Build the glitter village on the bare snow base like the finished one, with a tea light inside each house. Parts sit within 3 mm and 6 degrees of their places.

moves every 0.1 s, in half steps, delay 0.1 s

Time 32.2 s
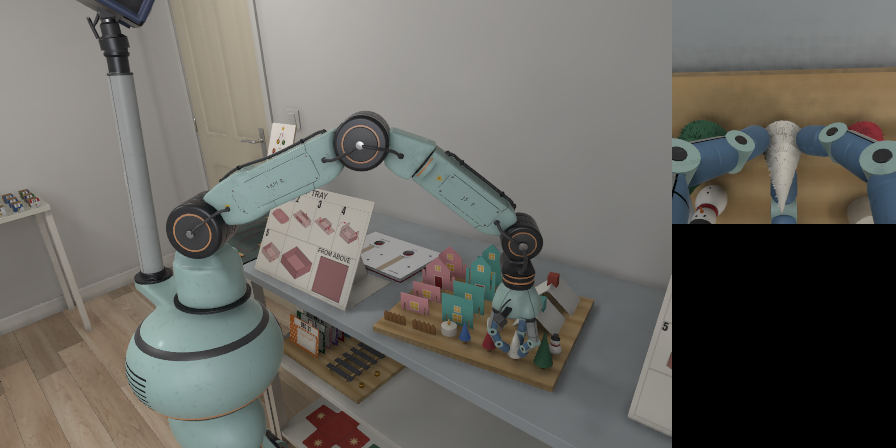C522 R579664460500600500464500593020t500481646i515509647m485509646e510551476

hold
Ri487493493
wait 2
R500492500
R500484500
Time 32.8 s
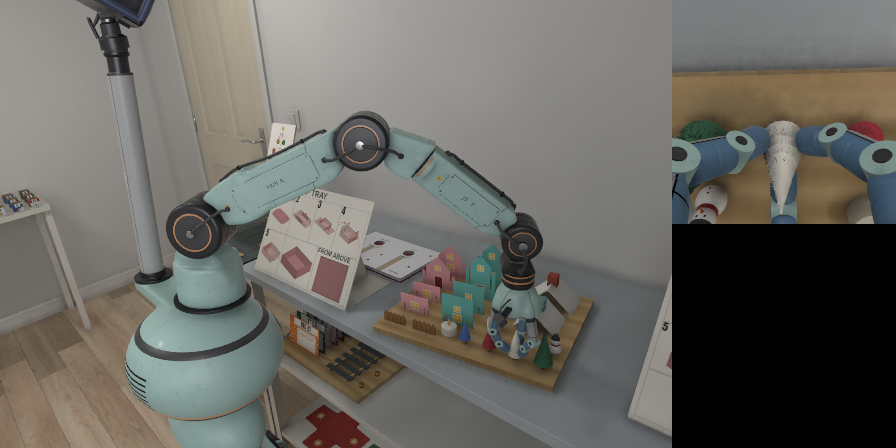C522 R579664460500600500464500593020t500481646i515508646m485509646e510551476

R500478500
R500474500
R500470500
R500470500
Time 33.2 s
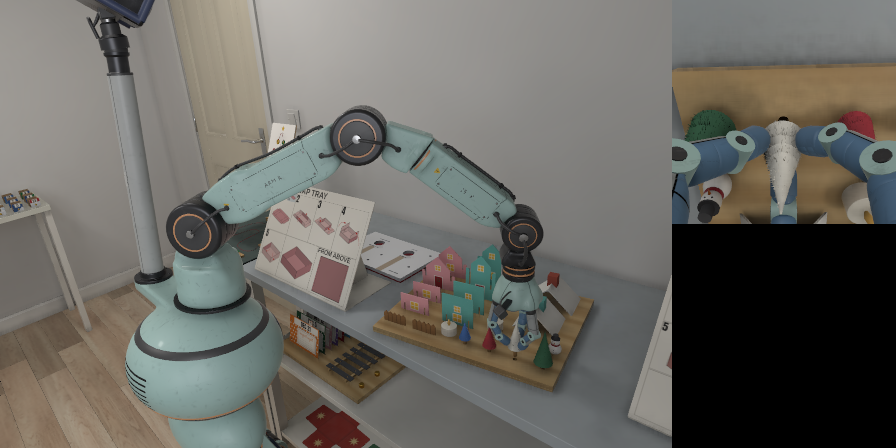C522 R579658460501600500464501593020t500481646i515508646m485509646e509549476

R500482500
hold
hold
hold
R499476503
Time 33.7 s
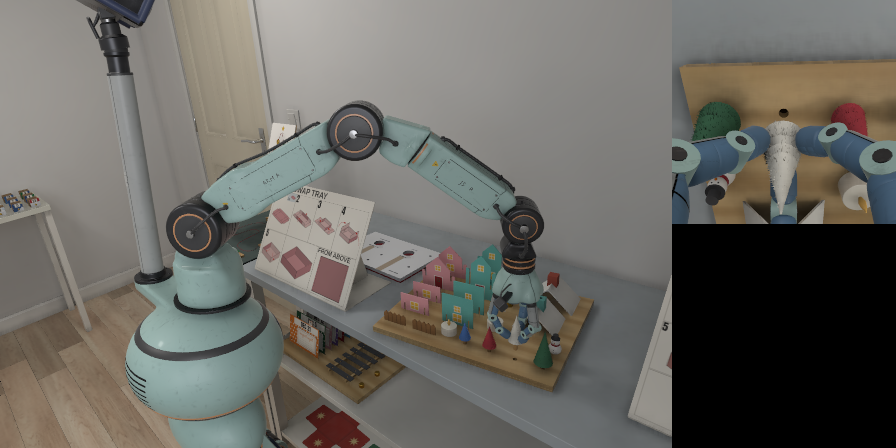C522 R579655460500600500464500593020t500481646i515508646m485509646e507546476

R497452509
R490444527
R482452548
R475466572
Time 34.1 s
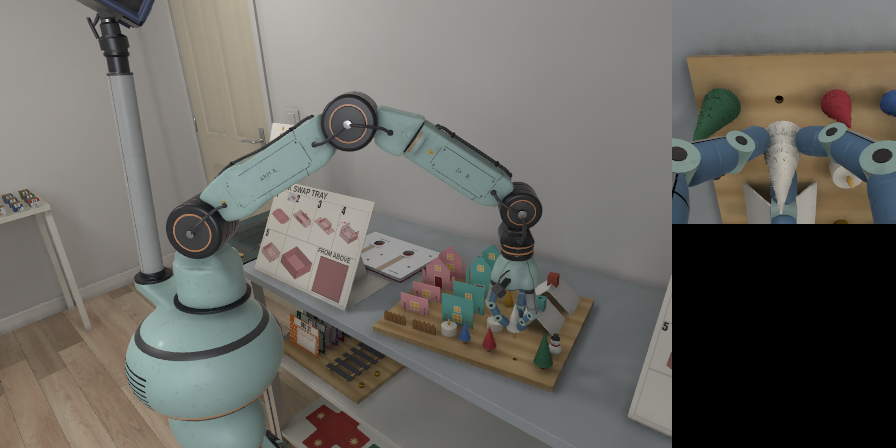C522 R578647463501600500464501593020t500481646i515508646m485509646e505541478

R469482589
R465490598
R464492601m511492493
R465492603500502500500
